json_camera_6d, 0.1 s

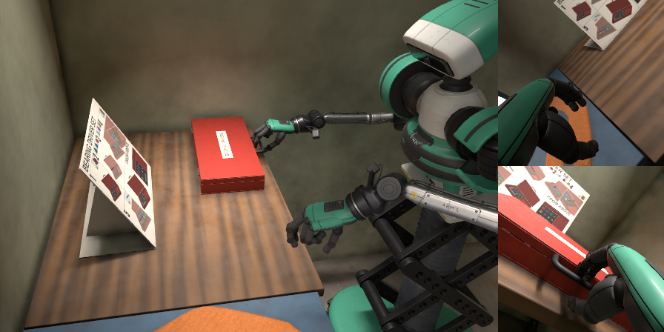R 41 -69 1621, -62 72 31, -76 -47 -44, 25, tips 15 27 124, 24 68 125, 6 65 125, -10 40 62, -22 40 56. L 134 167 981, -20 83 52, 97 25 -2, 54, tips 15 -12 124, 24 -81 125, 6 -81 125, -10 -40 66, -22 -39 59. Base. Camera 810, 3 -86 -51
{"right": {"position": [0.041, -0.069, 1.621], "rotation": [0.170, 0.510, -0.843, -0.762, -0.474, -0.441], "gripper": 0.025, "thumb": [0.015, 0.027, 0.124], "index": [0.024, 0.068, 0.125], "middle": [0.006, 0.065, 0.125], "ring": [-0.010, 0.040, 0.062], "little": [-0.022, 0.040, 0.056]}, "left": {"position": [0.134, 0.167, 0.981], "rotation": [0.144, -0.503, 0.852, 0.969, 0.245, -0.019], "gripper": 0.054, "thumb": [0.015, -0.012, 0.124], "index": [0.024, -0.081, 0.125], "middle": [0.006, -0.081, 0.125], "ring": [-0.010, -0.040, 0.066], "little": [-0.022, -0.039, 0.059]}, "base": [0.000, 0.000, 0.000]}

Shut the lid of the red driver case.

{"right": {"position": [0.041, -0.069, 1.620], "rotation": [0.171, 0.510, -0.843, -0.763, -0.473, -0.441], "gripper": 0.028, "thumb": [0.015, 0.026, 0.124], "index": [0.024, 0.068, 0.125], "middle": [0.007, 0.070, 0.126], "ring": [-0.010, 0.040, 0.063], "little": [-0.022, 0.040, 0.058]}, "left": {"position": [0.134, 0.167, 0.981], "rotation": [0.142, -0.505, 0.852, 0.970, 0.244, -0.017], "gripper": 0.054, "thumb": [0.015, -0.012, 0.124], "index": [0.024, -0.081, 0.125], "middle": [0.006, -0.081, 0.125], "ring": [-0.010, -0.040, 0.066], "little": [-0.021, -0.039, 0.059]}, "base": [0.000, 0.000, 0.001]}
